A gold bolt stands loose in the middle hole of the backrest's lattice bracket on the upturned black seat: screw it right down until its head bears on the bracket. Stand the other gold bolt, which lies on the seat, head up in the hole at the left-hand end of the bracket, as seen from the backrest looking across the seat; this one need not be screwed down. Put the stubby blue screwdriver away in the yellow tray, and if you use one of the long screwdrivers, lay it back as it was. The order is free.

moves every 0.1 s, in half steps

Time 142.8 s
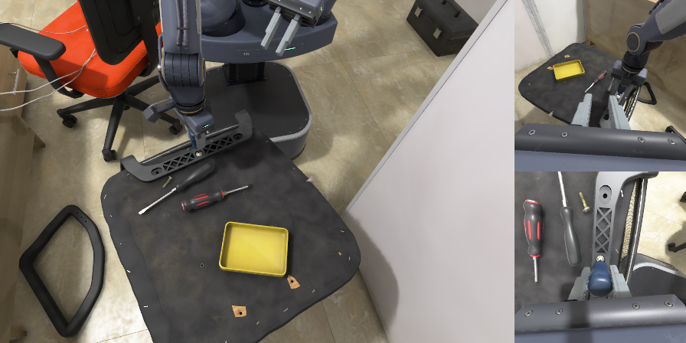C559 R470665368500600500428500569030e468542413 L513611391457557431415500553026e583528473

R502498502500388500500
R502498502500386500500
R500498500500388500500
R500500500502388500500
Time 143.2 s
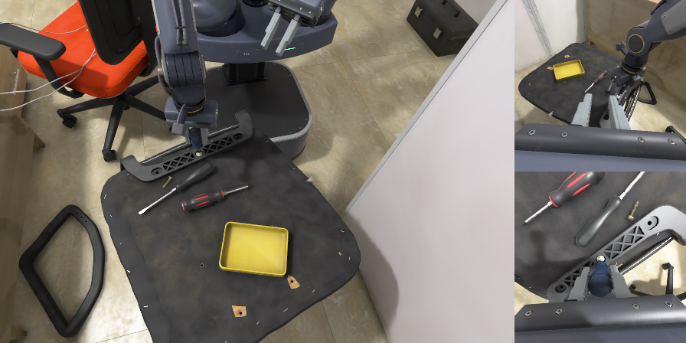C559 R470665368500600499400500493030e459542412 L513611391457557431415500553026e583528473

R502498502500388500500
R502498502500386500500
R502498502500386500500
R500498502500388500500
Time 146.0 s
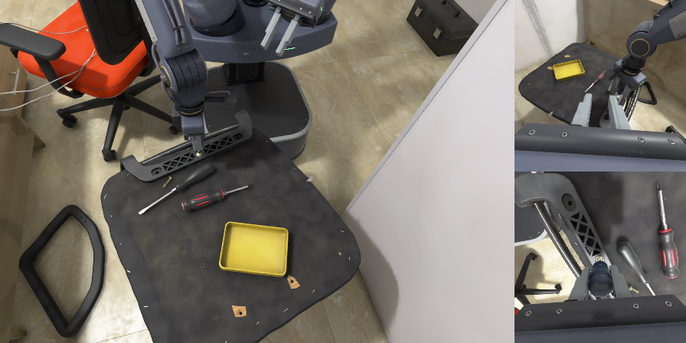C559 R470666368500600500505500400030e443547410 L513611391457557430415500553026e583528473

R500504502500618500500
R500504502500616500500
R500504502500618500500
R500504502500620500500
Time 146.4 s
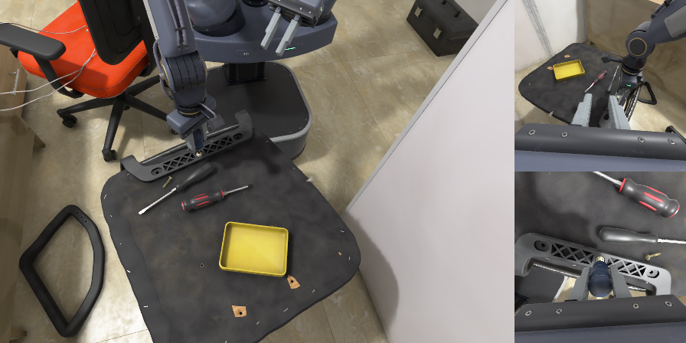C559 R470666368500600499429499430030e451544411 L513611391457557430415500553026e583528473

R500504502500616498500
R500504502500616498500
R500504502500618500500
R500504502500618500500
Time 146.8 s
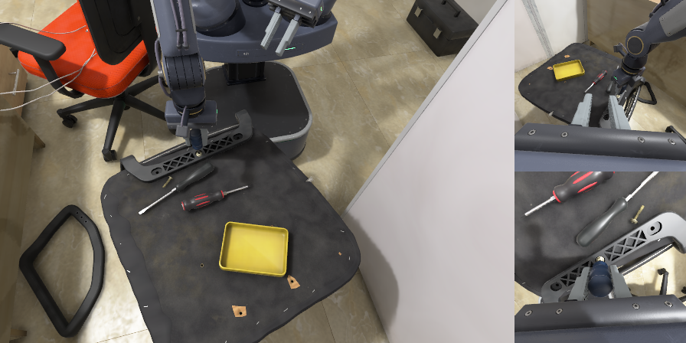C559 R470666368500600500400500504030e459543412 L513611391457557430415500553026e583528473

R500504502500618500500
R500504502500618498500
R500504502500618500500
R500504502500618500500
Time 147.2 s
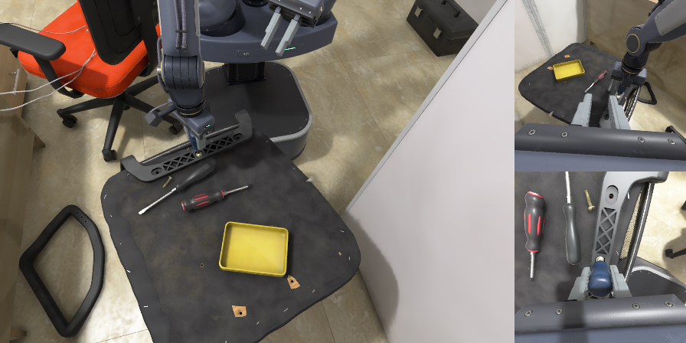C559 R470666368500600500437500578030e468542412 L513611391457557430415500553026e583528473

R502504502500616500500
R502504502498616500500
R502504504498616500500
R500504502500616500500
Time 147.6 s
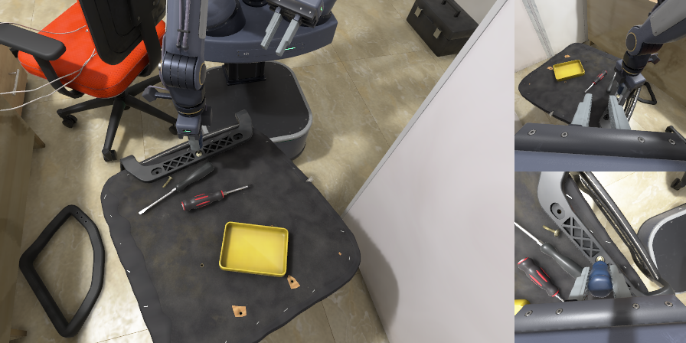C559 R470666369500600500515500599030e478543413 L513611391457557430415500553026e583528473

R500506502500618500500
R502506502500620500500
R502506502500618500500
R502506502500616500500
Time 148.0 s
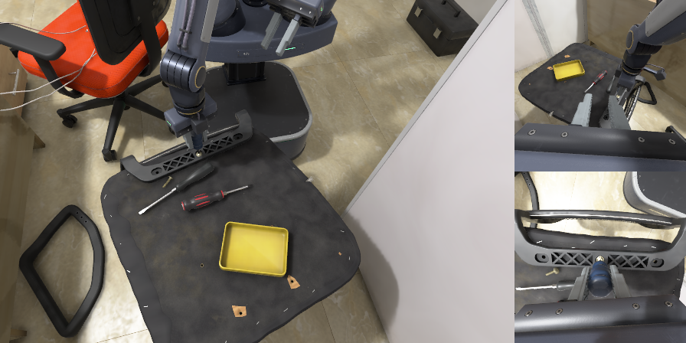C559 R470666369500600500584500554030e488546414 L513611391457557430415500553026e583528473

R502504502500608500500
R502498502500572500500
R502492502500522500500
R500492502500460500500
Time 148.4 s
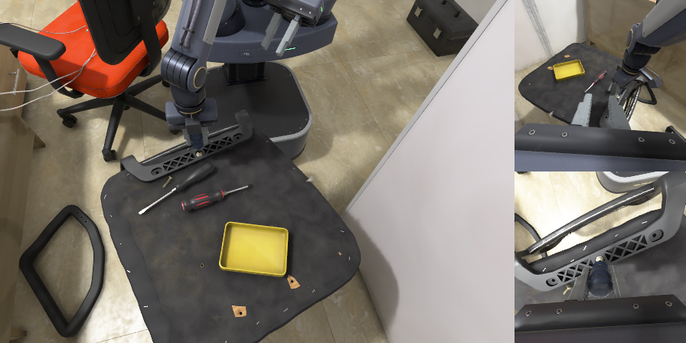C559 R470665369500600500598500521030e495549415 L513611391457557431415500553026e583528473

R498494500500412500500
R498496500498390500500
R498498500498388500500
R500498500500386500500
